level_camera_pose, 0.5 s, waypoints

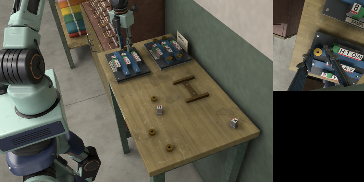R -120 709 1098, -1 100 0, 81 1 -59, 35. Base. Camera 1622, -6 68 73, 100 9 0
R470677525499600500581501441035 B500500500

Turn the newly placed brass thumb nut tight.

R470677525499600500592500538034
